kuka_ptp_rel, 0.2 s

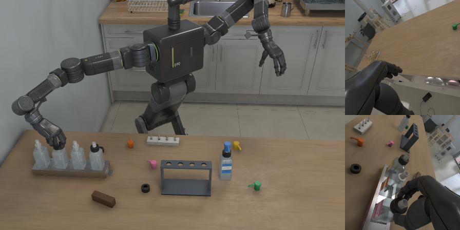R joints 98 107 -100 47 127 -91 -97, 142 -740 1026, 0 0 -100, 80 59 0, 30, tips 15 24 124, 24 70 125, 6 69 125, -10 40 65, -21 39 59. L joints -15 124 28 125 90 -55 58, 406 275 1187, 0 0 -100, -100 0 0, 96, tips 15 12 123, 21 -106 124, 4 -106 125, -13 -107 122, -28 -104 102. Torso joints 374. Base. Camera 1427 -980 2014, -68 45 -57, 57 82 -2

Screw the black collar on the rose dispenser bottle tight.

R: PTP_REL {A1 -3.09, A2 9.27, A3 2.54, A4 16.14, A5 -3.54, A6 17.83, A7 24.64}
R: GRIP(14.6)
R: SET_thumb({thumb_x 0.6, thumb_y 0.9, thumb_z -0.3})
R: SET_index({index_x 0.0, index_y -2.2, index_z 0.0})
R: SET_middle({middle_x 0.0, middle_y -2.0, middle_z -0.9})
R: SET_little({little_x 1.0, little_y 0.0, little_z -1.4})
L: PTP_REL {A1 -0.12, A2 0.06, A3 0.02, A4 -0.11, A5 0.02, A6 0.06, A7 -0.04}
